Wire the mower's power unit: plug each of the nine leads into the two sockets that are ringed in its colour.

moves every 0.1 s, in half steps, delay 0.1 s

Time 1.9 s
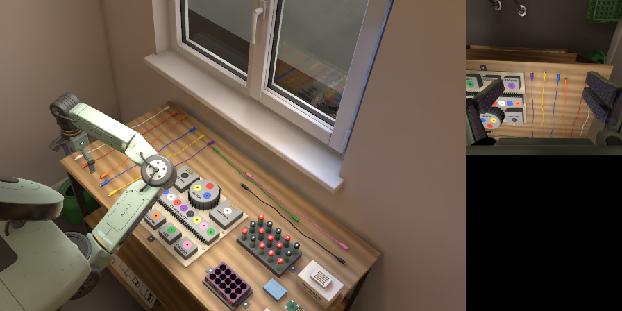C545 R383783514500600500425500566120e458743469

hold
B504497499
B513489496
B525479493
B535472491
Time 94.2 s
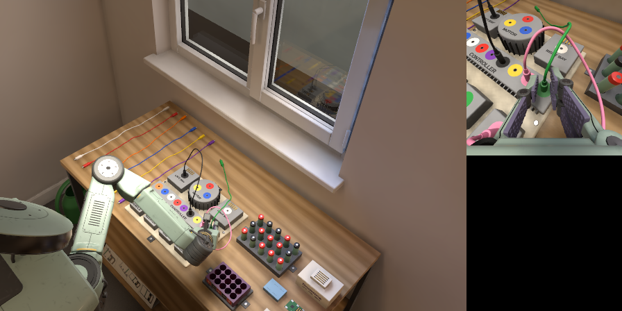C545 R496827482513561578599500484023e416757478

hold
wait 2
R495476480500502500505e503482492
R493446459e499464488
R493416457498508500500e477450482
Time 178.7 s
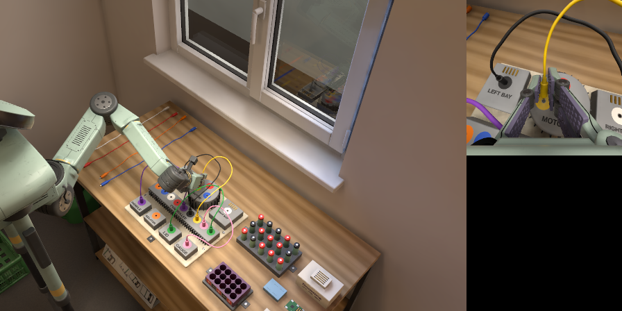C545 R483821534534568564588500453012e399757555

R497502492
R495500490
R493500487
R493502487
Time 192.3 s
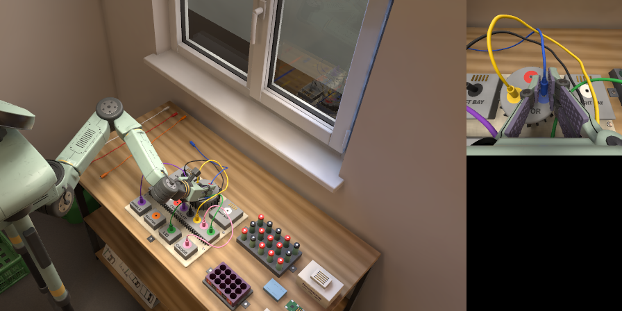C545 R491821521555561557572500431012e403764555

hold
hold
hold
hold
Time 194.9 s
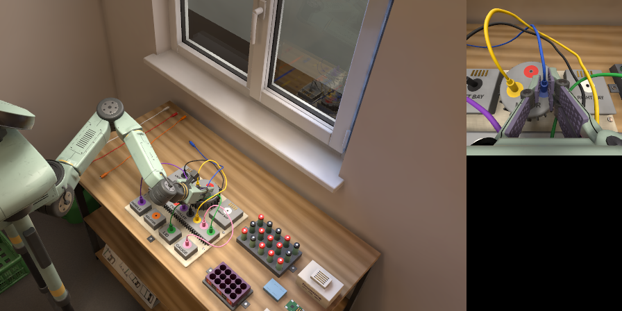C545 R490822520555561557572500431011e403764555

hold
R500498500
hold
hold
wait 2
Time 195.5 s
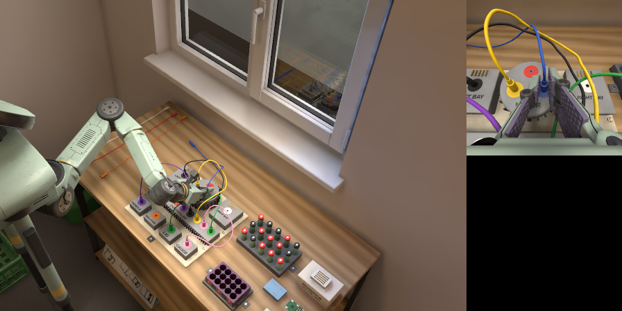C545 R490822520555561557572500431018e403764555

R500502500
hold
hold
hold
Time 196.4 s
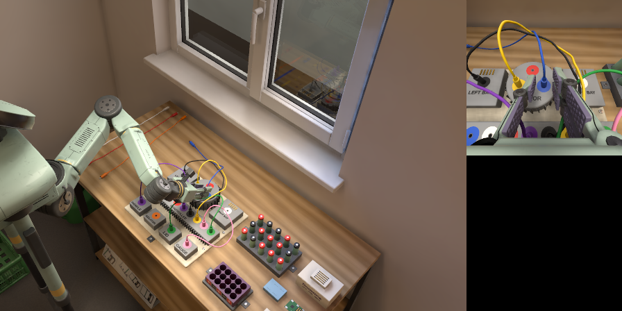C545 R485812515556562555571499429028e400759555

R482392495493514508500
R491388509493518508500
R495384520493522510500
R496388528491526511500
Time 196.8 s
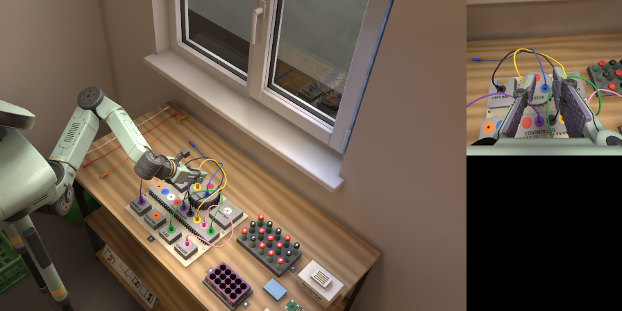C545 R482791516558567546563500422028e390752556

R496404552491532513500
R494422578489540517500
R489456597490546521500
R488482609492548524500
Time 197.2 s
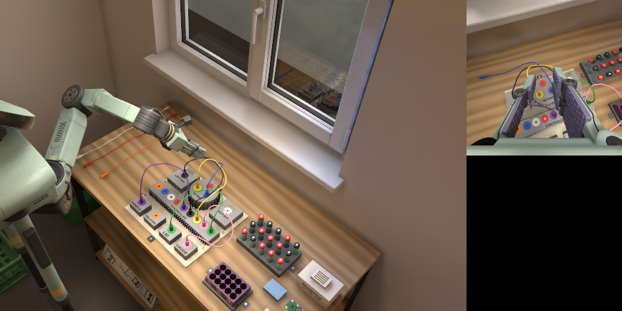C545 R480771531558578522536500407028e372757560

R488498613494548524500
R490502612496548526500e507536509
R488500609498548526500
R488502609502550526500
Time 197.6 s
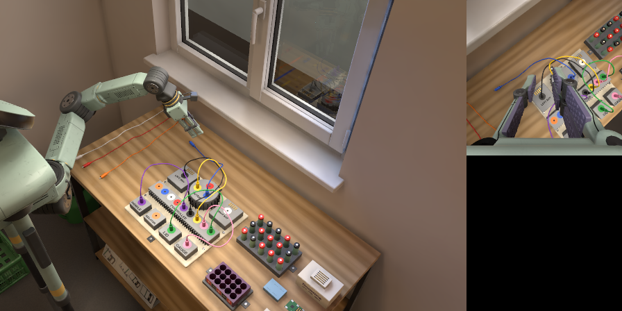C545 R478771555546589499501499400028e373764562

R488502611506550527500
R490506610508548527500e553454482
R490514606510548525500e560454478
R487528601512546523500e566472479
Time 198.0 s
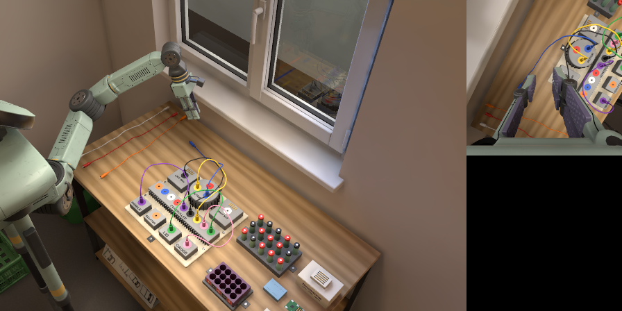C545 R475772576529595489469499405028e381759560

R490560582513542521500e551494486
R494588562513536517500e530506496
R495604544513528513500
R496612534513524511500
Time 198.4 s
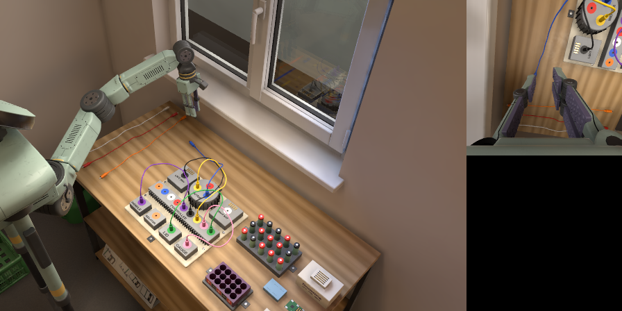C545 R473786592513599490443499418028e391757557

R496614526511522511500
R496612524509522509500
R498610524510520507500
R496608524510518507500
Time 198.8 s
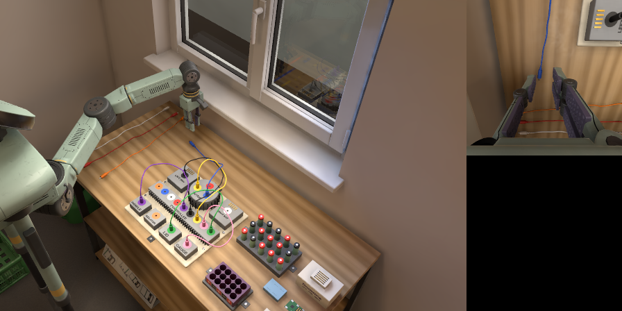C545 R472814598504600496429500430028e391770560

R497602518508516507500
R499586512504510504500
R500566506502506502500
R500544504
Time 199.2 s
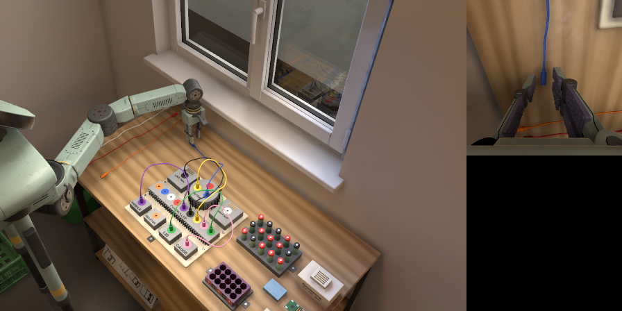C545 R472832601500600499423499436028e392777561

R500520500
R500508500
hold
hold
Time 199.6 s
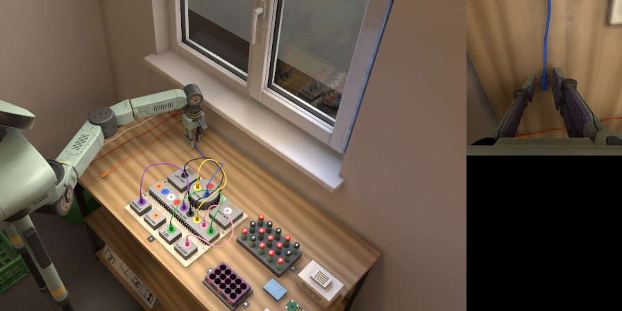C545 R472836601500600500423500436028e391780561

R498510500500502500494
R498520500
R498524500500502500500
R500520500
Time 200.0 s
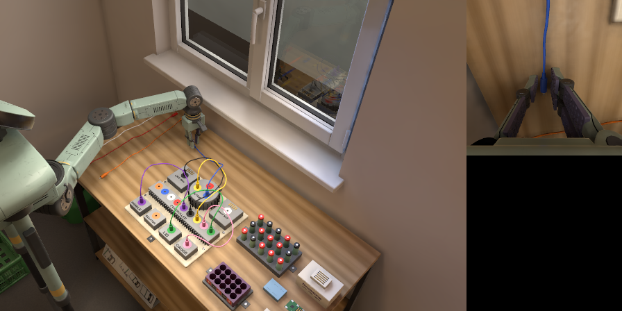C545 R472839601500600499422500437022e391781561

R500514500
R500510500
R500506500
hold
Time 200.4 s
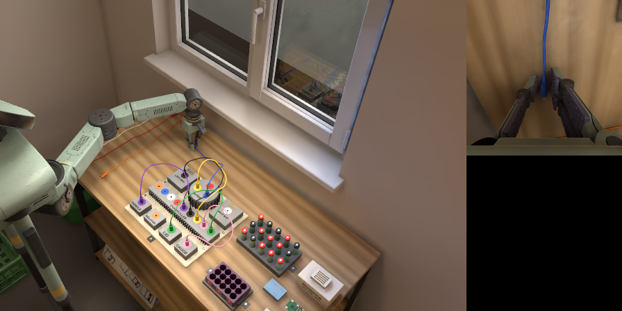C545 R472842601500600500422500437022e391782561

hold
hold
R500500500500500500488
hold
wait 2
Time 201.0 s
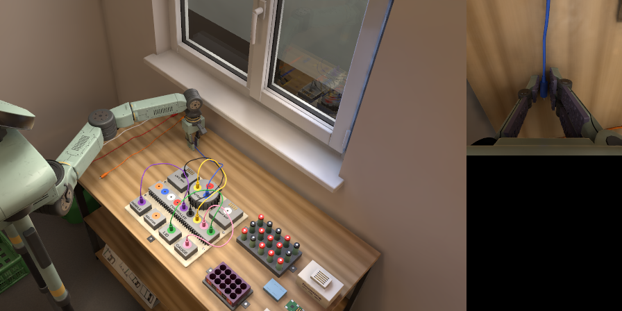C545 R472842601500600500422500437014e391783561

hold
hold
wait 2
R502472494
R507444488500496500500
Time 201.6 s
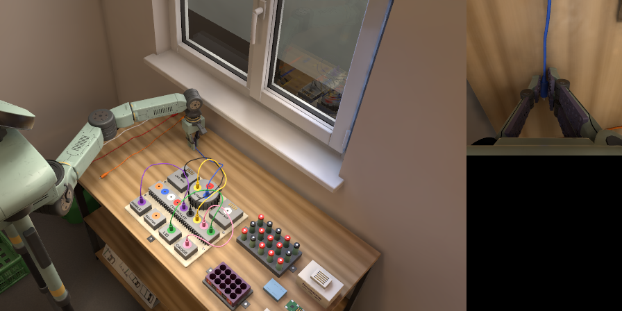C545 R471841601500600500422500437012e391783561

R507424482496488496500
R506418474492480493500
R502416470491474491500
R501418464491472491500
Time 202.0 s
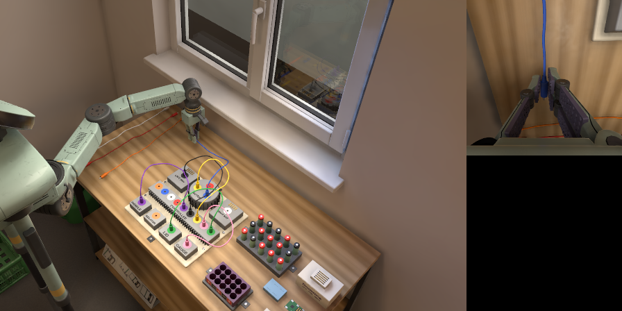C545 R473823596505600496431500427012e389774561

R500426468493472491500
R500444474493478491500
R499468486494488496500
hold
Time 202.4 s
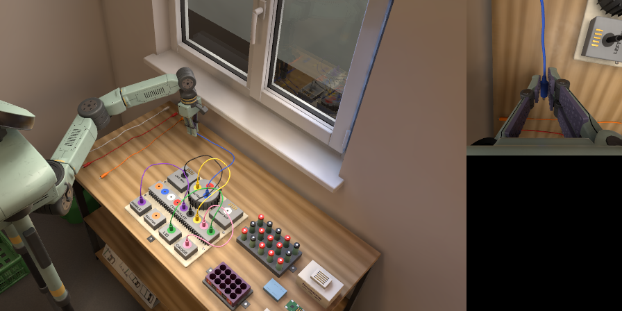C545 R473810590511599493443500418012e385770562

hold
hold
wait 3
R500502500
hold
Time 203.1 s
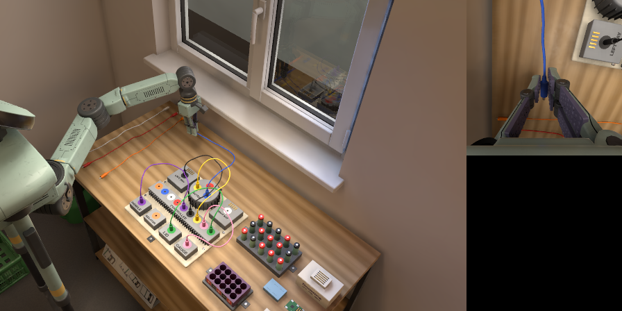C545 R473810590511599492444500417012e385770562

hold
hold
B496501500
B485506500
B470513500
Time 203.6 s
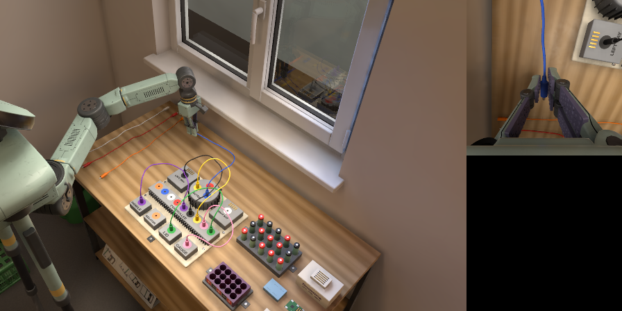C545 R472811590511599492444499417012e382770561

B458518499
R496494500 B453520499
B454520499
B465516500
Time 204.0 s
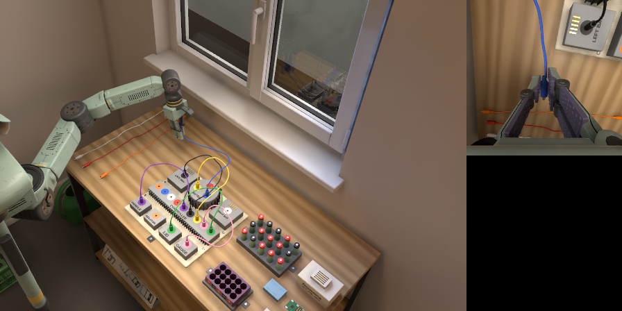C545 R457810583511599492443499418012e369770555

B478510500
hold
R504504500500500500500
hold
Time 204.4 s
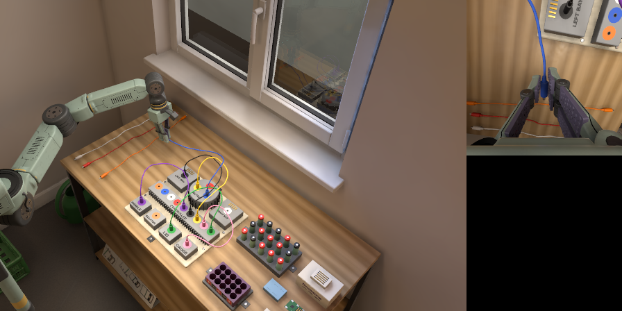C545 R446810579511599492443500418012e357770550

hold
hold
hold
hold
